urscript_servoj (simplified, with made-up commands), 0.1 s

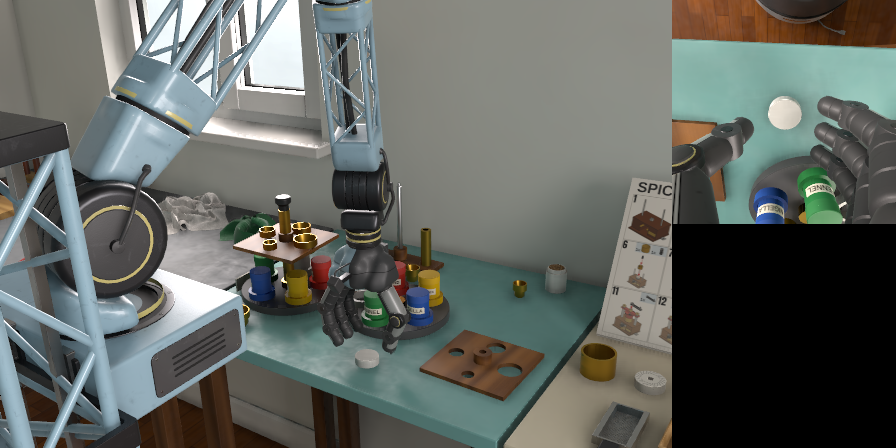R joints 16 38 10 132 -30 12 -69, 524 -54 57, 0 0 -100, -1 100 0, 66, tips 0 -45 176, 30 43 178, 0 44 178, -30 43 178. Torso joints 568. Camera -401 -733 713, 73 58 -36, 61 -79 -5
servoj([0.2785, 0.6613, 0.1808, 2.3001, -0.5273, 0.2140, -1.1986])
rq_move(145)
set_thumb([0.000, -0.045, 0.176])
set_index([0.030, 0.043, 0.178])
set_middle([0.000, 0.044, 0.178])
set_ring([-0.030, 0.043, 0.178])
set_torso([0.568])

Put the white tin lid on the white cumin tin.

servoj([0.2537, 0.6882, 0.1533, 2.2987, -0.5362, 0.1862, -1.1822])
set_thumb([0.000, -0.046, 0.176])
